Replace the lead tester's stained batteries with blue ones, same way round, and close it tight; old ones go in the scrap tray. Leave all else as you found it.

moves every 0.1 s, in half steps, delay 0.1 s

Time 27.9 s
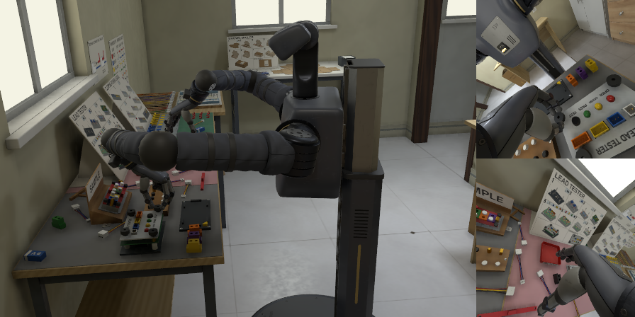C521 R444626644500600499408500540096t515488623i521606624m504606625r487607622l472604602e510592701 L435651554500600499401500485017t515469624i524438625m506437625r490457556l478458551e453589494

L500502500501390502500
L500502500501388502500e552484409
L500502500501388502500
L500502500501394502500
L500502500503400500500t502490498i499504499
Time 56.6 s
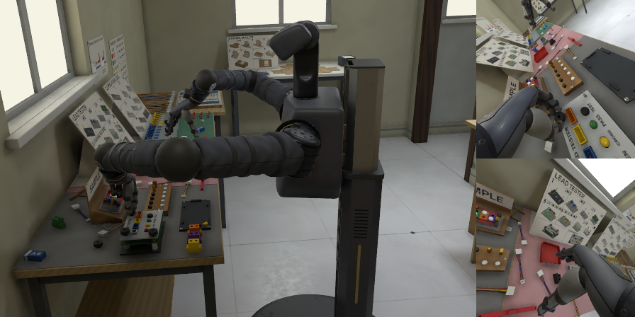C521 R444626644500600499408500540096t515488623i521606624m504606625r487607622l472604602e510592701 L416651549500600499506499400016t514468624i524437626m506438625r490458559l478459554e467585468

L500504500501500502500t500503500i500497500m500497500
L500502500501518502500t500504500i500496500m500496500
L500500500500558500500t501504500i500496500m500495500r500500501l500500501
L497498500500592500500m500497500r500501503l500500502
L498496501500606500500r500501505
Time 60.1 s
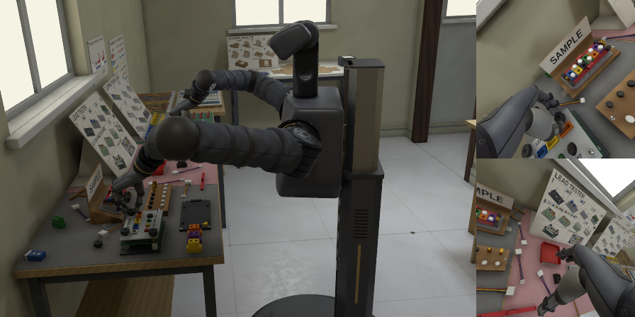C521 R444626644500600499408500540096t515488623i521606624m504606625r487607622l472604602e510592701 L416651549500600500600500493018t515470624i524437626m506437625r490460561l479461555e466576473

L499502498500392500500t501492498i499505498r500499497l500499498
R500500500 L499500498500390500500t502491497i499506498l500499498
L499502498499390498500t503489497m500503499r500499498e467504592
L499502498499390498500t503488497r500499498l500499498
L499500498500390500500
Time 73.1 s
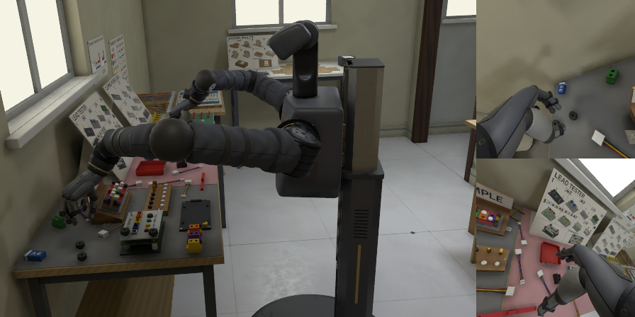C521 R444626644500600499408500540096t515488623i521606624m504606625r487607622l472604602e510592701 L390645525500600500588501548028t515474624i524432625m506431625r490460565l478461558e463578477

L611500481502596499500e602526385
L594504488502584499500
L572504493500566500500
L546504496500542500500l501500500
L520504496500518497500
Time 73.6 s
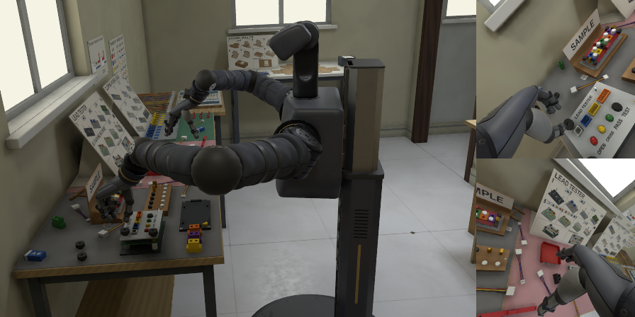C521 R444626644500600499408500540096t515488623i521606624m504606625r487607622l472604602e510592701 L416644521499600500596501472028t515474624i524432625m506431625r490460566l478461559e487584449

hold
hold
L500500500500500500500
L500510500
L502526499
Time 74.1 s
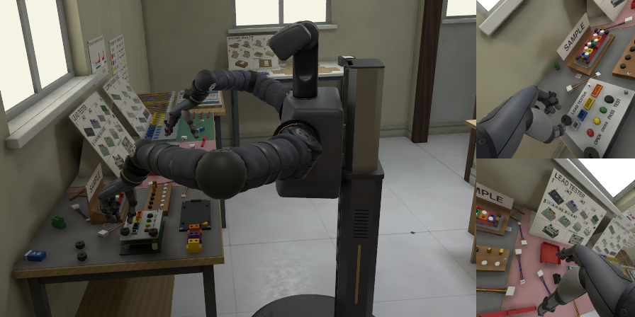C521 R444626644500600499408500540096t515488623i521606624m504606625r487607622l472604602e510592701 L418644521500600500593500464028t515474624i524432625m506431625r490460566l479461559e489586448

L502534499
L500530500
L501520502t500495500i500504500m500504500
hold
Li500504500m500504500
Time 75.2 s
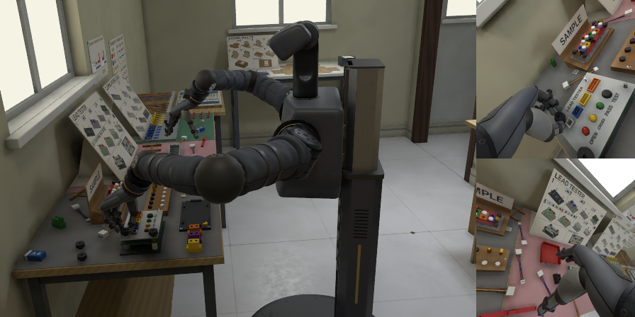C521 R444626644500600499408500540096t515488623i521606624m504606625r487607622l472604602e510592701 L418652521500600500593500464019t515470624i523436625m506436624r490460565l479461558e488588448

L499500498500442500500r500500497l500499498e476512512
L500500500500414500500i500503500l500499498
L498502501500400500500t502495499i499504499m500501500r500499497l500499498
L498500501499392498500t503494499m500502500l500499498
L498500501499390498500t504493499i499504499r500499497l500499498e422476582
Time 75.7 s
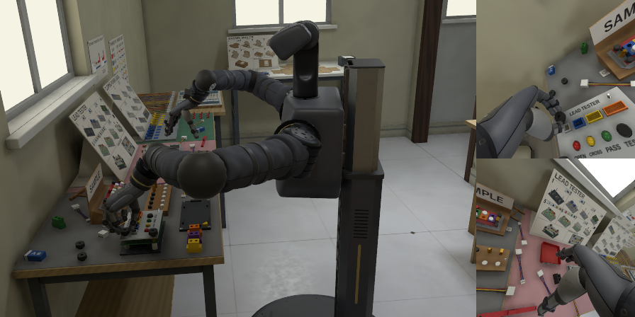C521 R444626644500600500408500540096t515488623i521606624m504606625r487607622l472604602e510592701 L419651521500600501595500530017t513469624i524437625m506437624r490459560l479460554e479588454

L498502501497388500500t504491498l500499498
L497500500497388500500t504490497i499505499m500502499r500499498l500499498e436484589
L497502500499388498500r500499498e449476586
L497502500499388498500e461470581
L497502500499388498500t505494499i500502499m500499500r499499500l500500501e469478572
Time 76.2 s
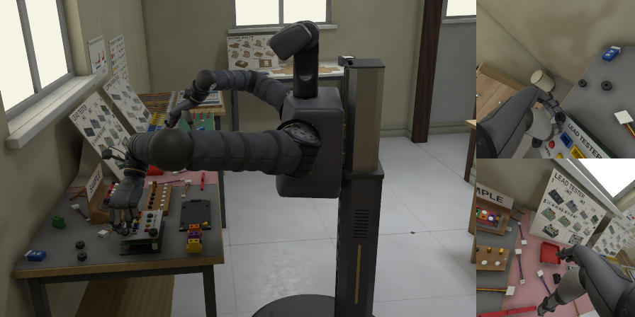C521 R444626644500600499408500540096t515488623i521606624m504606625r487607622l472604602e510592701 L419651521500600501522499598016t513469624i523438625m506439624r490458557l478458551e462583476

L499502498499390498500t505495499r500500501l501501502e476490559
L497502497499390498500r500500502e483496545
L497502497500388500500r500501502
L497502497500388500500l500501501
L499502496500388500500
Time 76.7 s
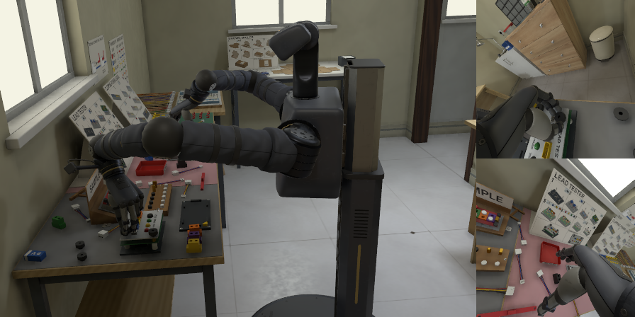C521 R444626644500600499408500540096t515488623i521606624m504606625r487607622l472604602e510592701 L419651521499600500427500568017t514469624i524437625m506438624r490458559l479459553e456581489

L499502496502388499500e505516478
R500500497 L499502496502388499500
L499502496500388500500
L501502494501388502500
L501502494503388500500
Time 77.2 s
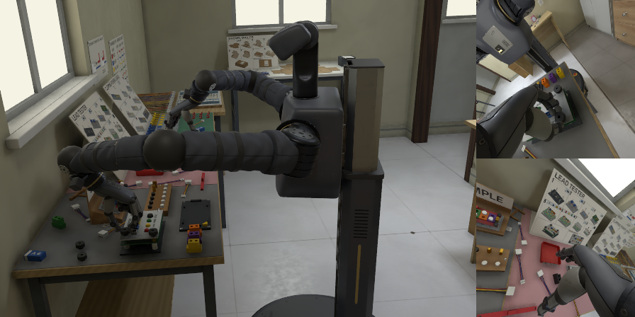C521 R444626644500600499408500540096t515488623i521606624m504606625r487607622l472604602e510592701 L418651521500600499402500481017t513469624i524437625m506438624r490458559l478460554e458585483

L502502496503388500500t505494498m500501500
L500502497502388499500t505494499
L500502497502388499500t505493499
L503502497501388502500
L503502497501394502500i499505499m500502499r500499499l500499499e574504432
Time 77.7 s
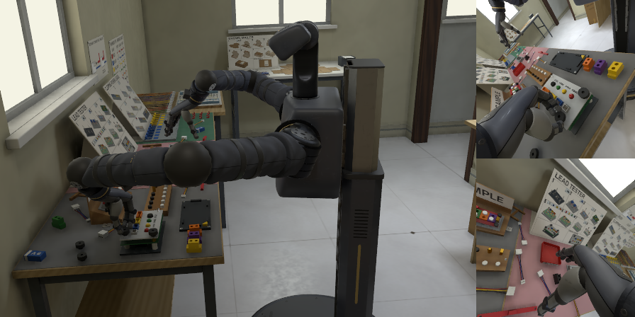C521 R444626643500600499408500540096t515488623i521606624m504606625r487607622l472604602e510592701 L418651521500600499478499403017t514468624i524436625m506438624r490458559l478460554e472585461

L503502500503404500500t504494498i499505499
L503502500504436502500t501498500i500502500m500501500
R500500503 Lt500501500i500499500m500499500r500501501l500501501
L501502502t500502500i500498500m500498500e503512495
L501502502500504500500t501503500i500496500m500496500e499514498
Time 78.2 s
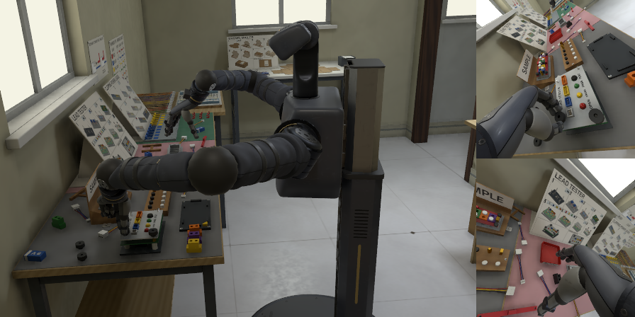C521 R444626644500600499408500540096t515488623i521606624m504606625r487607622l472604602e510592701 L418651521500600500535500406018t513470624i524436625m506437624r490458559l478460553e485585450

L500500500500538500500e479526509
L499498498498578501500i500499500m500498500
L499498498500600500500t501502500i500499500m500499501r500500502l501500502
R500502500 L498496501500608500500m500499501r500500503l500500503
L500496503500610500500t500502500m500499501r500500503
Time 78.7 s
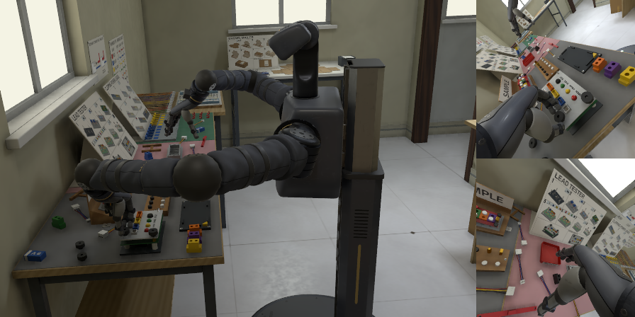C521 R444626644500600499408500540096t515488623i521606624m504606625r487607622l472604602e510592701 L418651520500600500476500403025t515473624i524432625m506433625r490459560l478460555e477590456

L500498503499610498500m500499500l500500502e428498585
L500500500499612498500t500501500r500500502l501500502
L500500500498612501500r500500502e448492581
L500500500498610501500r500500502
L500498500497610500500l500500501
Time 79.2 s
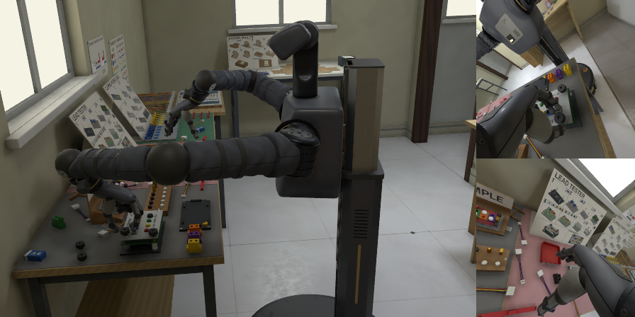C521 R444626644500600499408500540096t515488623i521606624m504606625r487607622l472604602e510592701 L418651521499600501404500472027t515474624i524432625m506432625r490459564l479460558e460590476

L498498501496610501500r500501501e480468558
L498498501497610503500r500501501l500501501
L499496498498610501500e499460524
L500498497498610501500
L500498497498610501500e512464495
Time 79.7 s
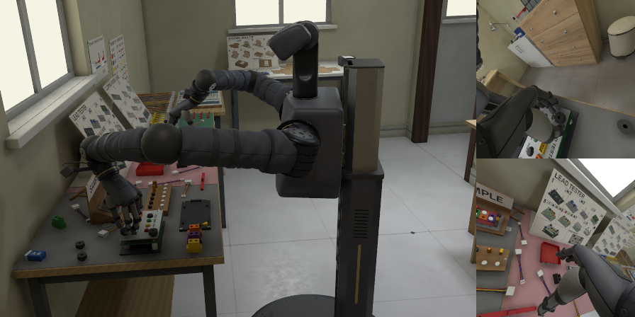C521 R444626644500600499408500540096t515488623i521606624m504606625r487607622l472604602e510592701 L418651521500600501428499569028t515474624i524432625m506432625r490460566l478461560e456584488

L500500500498610501500
L500500500498610501500
L500500500500608500500
L500500500499608498500e534480447
L500500500500610500500
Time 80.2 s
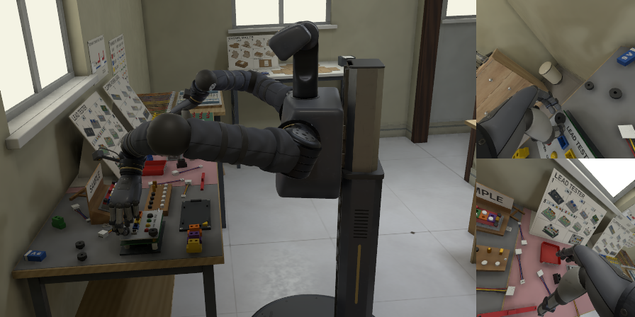C521 R444626644500600499408500540096t515488623i521606624m504606625r487607622l472604602e510593701 L418651521500600500513500599028t515474624i524432625m506432625r490460566l478461560e461577482

L501500502500610500500
L502500499500608500500e559530408
L502500499501608502500
L500502497501608502500t500499500i500502500m500501500
L500502497500602500500t500496500i500505500m500504500
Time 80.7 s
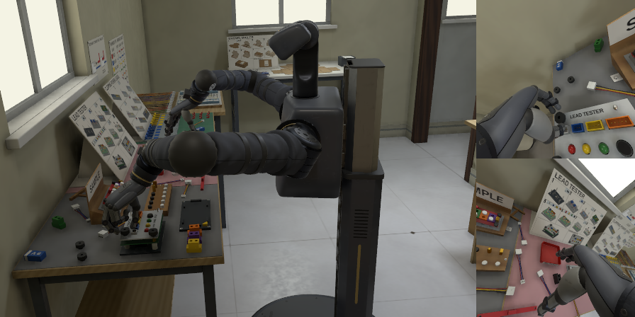C521 R444626644500600499408500540096t515488623i521606624m504606625r487607622l472604602e510592701 L418651521500600500592500538028t515474624i524432625m506432625r490460566l478461560e475580460

L499502498501592502500
L497502500503578500500t500496500i500505500m500504500
L499502498503542500500t500496500m500504500
Lt500498500i500501500m500501500
Lt500494498i499503499m500501499r500500498l501500498
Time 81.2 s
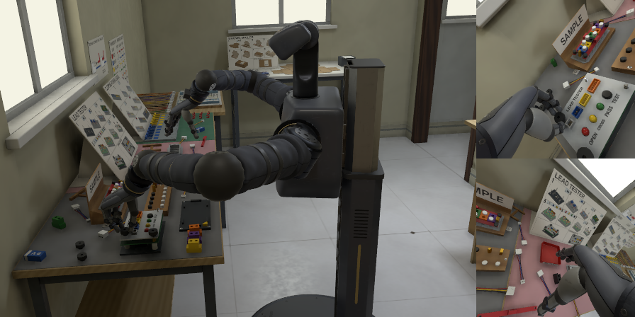C521 R444626644500600499408500540096t515488623i521606624m504606625r487607622l472604602e510592701 L418651521499600500593501465019t515471625i524437626m506437625r490460566l478461560e488587448

Lt500489497i499505498m500503498r500500497
Lt500490497r500500497l501499497
Lt500489497i499506498m500505498r500500497
L499500498500490500500m500505499r500500497l501500497
L499502498499456498500r500500497l500500498e479512512
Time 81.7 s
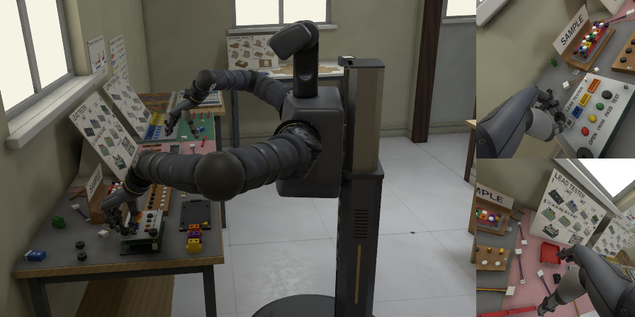C521 R444626644500600499408500540096t515488623i521606624m504606625r487607622l472604602e510592701 L419651521500600500594500466017t516470624i524438625m506437624r490460562l479460556e488587448

L499502498499420498500r500500497l500500498e458516524
L499502498500400500500r500499497l500500498
R499500498 L499502498500392500500
L497502497500390500500i499505499r500499498l500499498e426476576
L500502497499390498500e429472587
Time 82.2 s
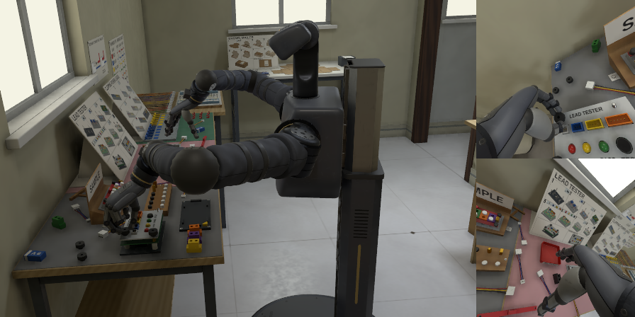C521 R444626644500600499408500540096t515488623i521606624m504606625r487607622l472604602e510592701 L418651521500600501589500545017t515470624i524438625m506437625r490459558l479460553e476587457

L500502497497390500500
L500502497499390498500t500489497r499499499l500499499e448484581
L500502497499388498500
L500502497499388498500
L502502499500390500500t501489497i500503499r500498499
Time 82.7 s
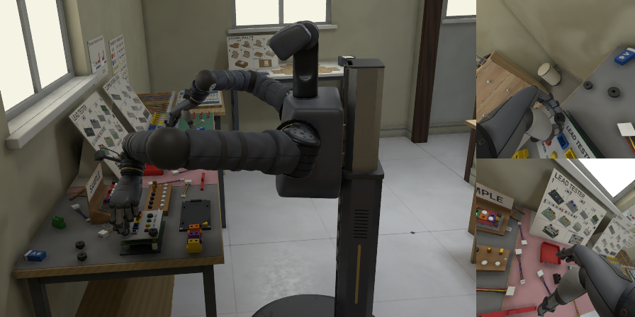C521 R444626644500600499408500540096t515488623i521606624m504606625r487607622l472604602e510592701 L418651521499600500505500600017t514470624i523439625m506438625r490458556l478459551e460583479

L502502499502390499500
L502502499502390499500e485518525
L500502500500390500500
R501500502 L502502499500390500500
L502502499503390500500
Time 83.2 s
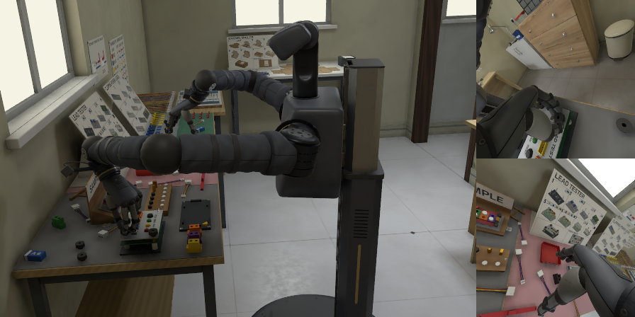C521 R444626644500600499408500540096t515488623i521606624m504606625r487607622l472604602e510592701 L418651521500600499417500555017t514470624i524439625m506437625r490457556l478459551e455589487

L500502500503390500500
L500502500501390502500e522506454
L500502500501390502500t503489497i499503499
L500502500501388502500
L499502498503388500500
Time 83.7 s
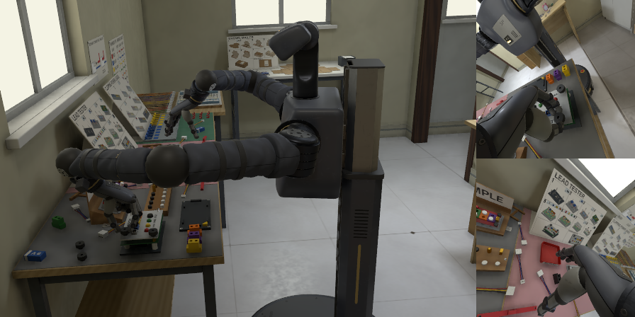C521 R444626644500600499408500540096t515488623i521606624m504606625r487607622l472604602e510593701 L418651521500600499410499456017t514470624i524439625m506437625r490457556l478459551e459592477

L499502498504390502500
L499502498503390503500
L499502498501388502500e576488425
L499502498501392502500
L499502498500400503500
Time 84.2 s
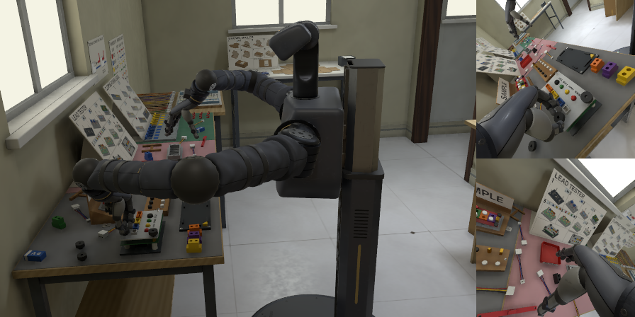C521 R444626644500600499408500540096t515488623i521606624m504606625r487607622l472604602e510592701 L418651521501600499482499402017t515469624i524438625m506437625r490457556l478459551e476592457

L500502500503426503500t501495499i499502499m500503499
R499500498 L499502498503466503500t500501500i500501500m500501500
L499502498t500502500i500499500m500499500
Lt500503500i500497500m500497500
L499500498500526503500t500503500i500496500m500496500e491512505
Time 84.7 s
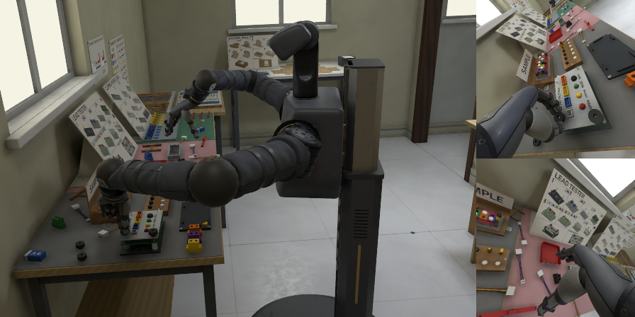C521 R444626644500600499408500540096t515488623i521606624m504606625r487607622l472604602e510592701 L418651521501600500535500406020t515471624i524437625m506436625r490457556l478459551e485590449

L499498498500568500500
L498498501500596500500t500501500i500498500
L498496504500608500500i500498500r500501501l500501501
L500496503500610500500i500499500r500501502
L501498502500610500500t500501500r500502504l500501503
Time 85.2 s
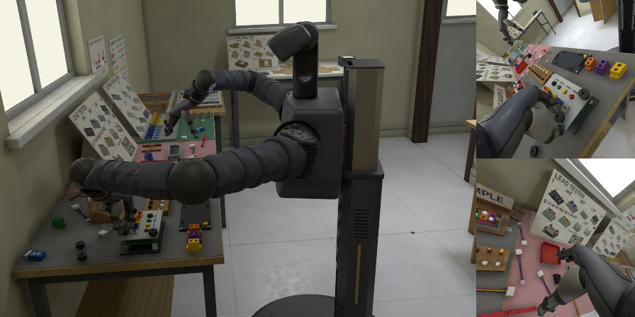C521 R444626644500600499408500540096t515488623i521606624m504606625r487607622l472604602e510593701 L418651521500600500462500407027t515473624i524432625m506432626r490457556l478459551e474593458

L500500500500612500500r500501503e438492582
L498500501499612498500r500501506l501501506
L498498501497610500500r500501505
L501500502497610500500r500501505e468480568
L500498500498612501500r500500502l500500502e478454562
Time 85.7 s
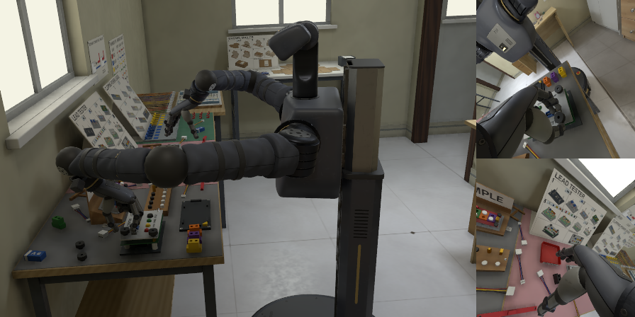C521 R444626644500600499408500540096t515488623i521606624m504606625r487607622l472604602e510592701 L418651521500600501403500476027t515474624i524432625m506432626r490459563l478461557e459593478

L500498500497612503500r500500502e488444551
L500498500497610503500
L499498498498610501500
L499500498497610500500e509472498
L500500500498610501500
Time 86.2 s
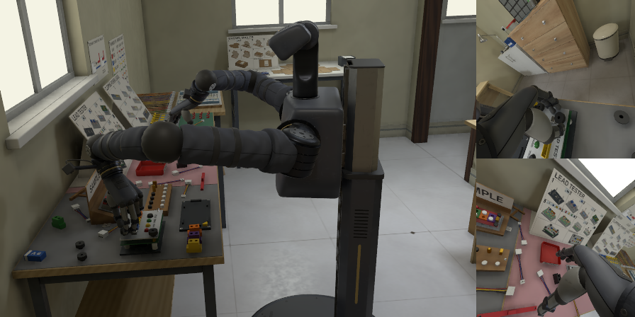C521 R444626644500600499408500540096t515488623i521606624m504606625r487607622l472604602e510592701 L418651521500600501439499579027t515474624i524432625m506432626r490460566l478461559e456583488

L500498500500608500500
L502498499500608500500
L502500499500610500500
L500500500500610500500
L500500500498608501500
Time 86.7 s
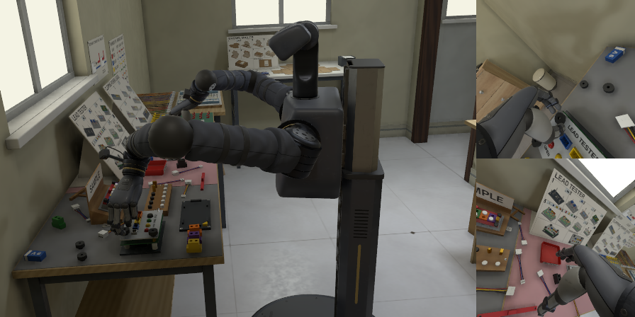C521 R444626644500600499408500540096t515488623i521606624m504606625r487607622l472604602e510592701 L418651521500600501528499596027t515474624i524432625m506432626r490460566l478461559e462577479

L502500499498608501500
L502502499500610500500t500497501i500505500m500506500
L500504500502610499500e571542413
R500500500 L500504500501588502500t500496500i500505500m500506500
L499502498501542502500i499501500m500501500
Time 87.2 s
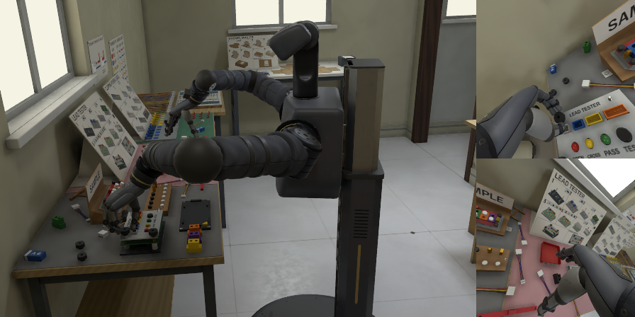C521 R444626644500600499408500540096t515488623i521606624m504606625r487607622l472604602e510592701 L418651521501600499597500524022t515472625i524436625m506436626r490460566l478461559e478582457

Lt501495499i499502499m500502499r500500499
Lt501491498i499504499m500504498r500500497l501500498
Lt501489497i499506499m500505498
Lr500500497l501499497
Lt501488497i499506498m499505498r500500497
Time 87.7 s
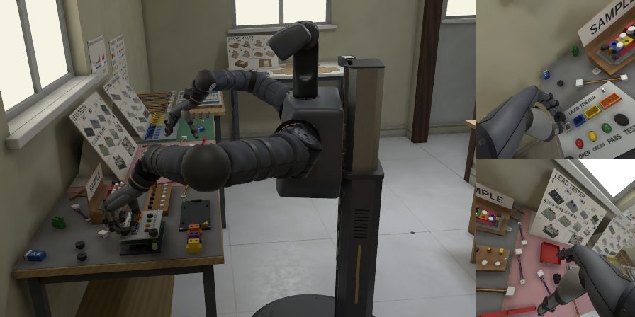C521 R444626644500600499408500540096t515488623i521606624m504606625r487607622l472604602e510592701 L418652521500600500600500506017t515470624i523438626m507439625r490460563l479461557e482584453

L500500500500478500500r500500497l500500498
L500500500500434500500r500500497l500500498
L500500500500402500500r500500497l500500498
L500500500500390500500
L499500498500388500500r500499497l500499498e435486584
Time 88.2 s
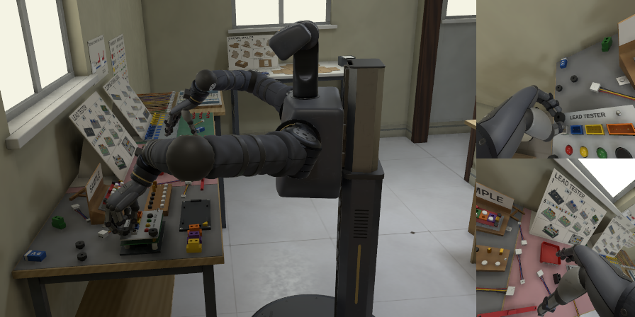C521 R444626644500600499408500540096t515488623i521606624m504606625r487607622l472604602e510592701 L418652521500600501583500556017t514470624i523438625m506439625r490460559l479460554e474582461

L499500498499388498500
L500500500499390498500e452496578
L500500500499390498500t503488497r499499499l500499498e463492572
L499500498499390498500
L499500498500388500500
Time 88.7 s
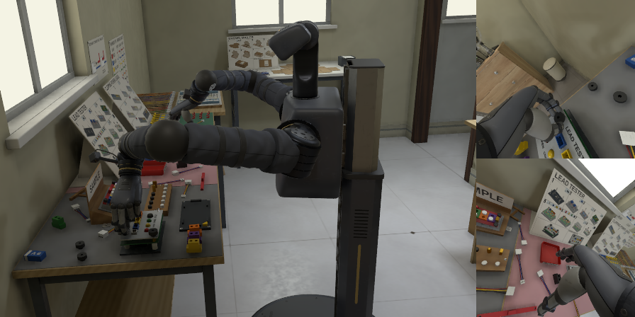C521 R444626644500600499408500540096t515488623i521606624m504606625r487607622l472604602e510592701 L418651521499600500494500600017t513470624i523438625m506439625r490458556l478458551e460580482

L499500498502388499500r500499499
L499500498502390499500
L499500498500390500500
L499500498500388500500
L500500497503388500500
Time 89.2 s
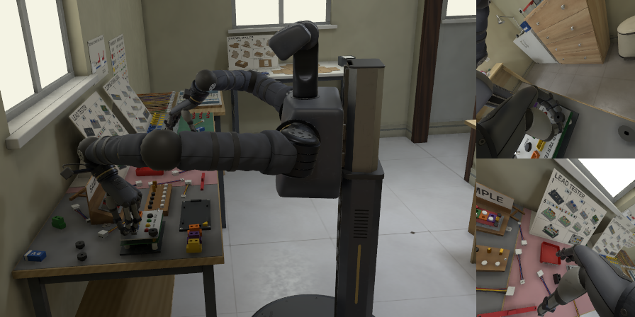C521 R444626644500600499408500540096t515488623i521606624m504606625r487607622l472604602e510592701 L418651521499600499411500545017t513470624i523438625m506439625r490457556l478458551e455587488

L500500497503390500500
L500500497503388500500
L500500497501388502500e537502431
L500500497501388502500
L500500497503388500500
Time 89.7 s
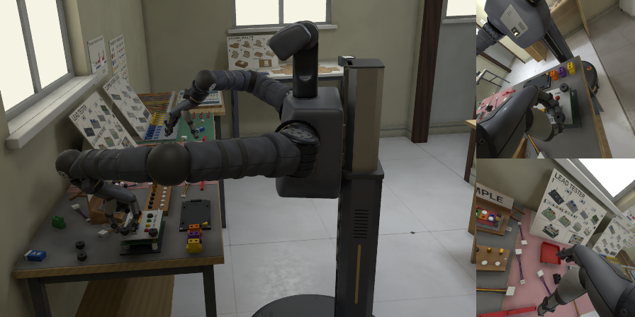C521 R444626644500600499408500540096t515488623i521606624m504606625r487607622l472604602e510592701 L418652521499600499416499445017t514470624i523438625m506439625r490457556l478458550e461590475

L500500497503388500500
L500500497503388500500e573492422
L500500497501392502500
L500500497501398502500
L500500497504410502500t503492498i500504499m500503499
